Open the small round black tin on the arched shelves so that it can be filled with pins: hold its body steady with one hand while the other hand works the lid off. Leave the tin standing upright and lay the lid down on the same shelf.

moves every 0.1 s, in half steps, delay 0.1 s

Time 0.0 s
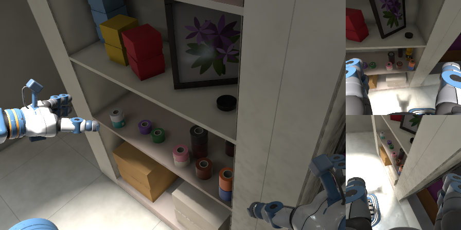C542 R536596308482555581593483532114t500428616i515570617m485570617e498546206 L431602371570541558567488427115t500572616i515429617m485429617e359579269

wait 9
R498500502 L502500502i500501500m500501500
R493508507499498506500t500505500i500494500m500494500 L518508511497500505500t500495500i500506500m500506500
R487518517497496515500t500511500i500488500m500488500 L537516524493500507500t500488500i500512500m500512500
R484526525494494521500t500511500i500489500m500489500 L556522539492500512500t500488500i500512500m500512500
R479530532493492528500t500510499i500490499m500490499 L567526547490502514500t500489499i500511499m500511499
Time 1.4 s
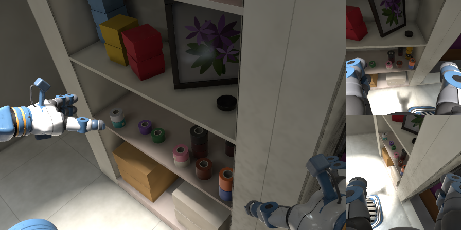C542 R534598310477555580594490534105t500435617i515562618m485562618e502545211 L436604374569546557568489427105t500565617i515438618m485438618e363569279

R478532535493492530500t500510499i500490499m500490499 L576532551489502516500t500492500i500506500m500506500
R476534533492492532500t500511500i500489500m500489500 L583534554489502518500
R476534533492490534500t500511499i500488498m500488498 L585534556487500519500t500499500
R476534533492490534500t500512497i500488496m500488496 L585534556487500519500t500499500i500501500m500501500
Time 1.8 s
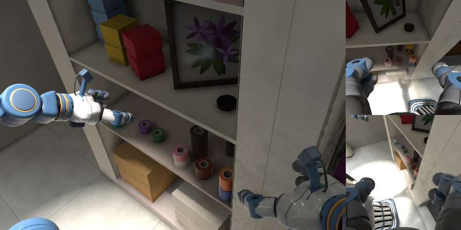C542 R529606318459552575591514540081t500447616i515551617m485551617e511545222 L453611386563559551568491427088t500556616i515445618m485445618e379552301

R477532531492490534500t500512495i500488494m500488494 L583534556487502519500t500491500i500508500m500508500
R477530529492490534500t500511494i500493497m500493497 L583536556487502517500t500499500i500501500m500501500
R477528529492492532500t500505499i500496500m500496500 L583536556487500517500t500496500i500503500m500503500
R479528528492492532500t500500499i500498499m500498499 L583534556487500519500t500502500i500499500m500499500
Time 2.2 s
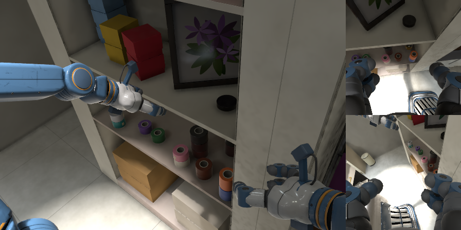C542 R524613325441544568581539544056t500460611i515539613m485539613e519548235 L472619398554572544568493427081t500552616i515449618m485449618e403546322

R479528528494490534500t500502498i500498498m500498498 L583534554487502519500
R478528526492490534500t500506498i500496499m500496499 L583534556487502519500
R480528526492492532500t500501499i500500499m500500499 L583534556487502519500
R480528526492492532500t500502499i500499499m500499499 L583534556489500518500
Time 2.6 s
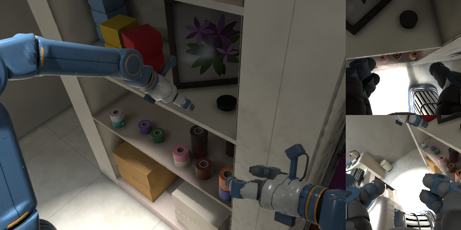C542 R520619331427531561565560547051t500463610i515536612m485536612e528554248 L490627411543583535568495427082t500553616i515448618m485448618e424550340

R478526526492490534500t500506498i500495498m500495498 L583534554489500518500
R478526526492490534500t500499500i500501500m500501500 L583534556487502519500
R480528524494492532500t500504498i500497499m500497499 L583534556489502516500
R482526524494492532500t500498499i500501499m500501499 L579532555489500516500
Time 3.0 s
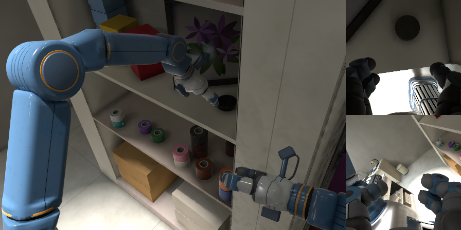C542 R515625337417515554544577546047t500465609i515535611m485535611e536564259 L509635423531592526568498427083t500553616i515448618m485448618e447565353

R482524522492490532500 L569526546490500514500
R480524524492490532500 L558522540494502511500
R482522522493492528500 L542516531496502509500
R485518517494494523500t500499500 L530510521497500505500
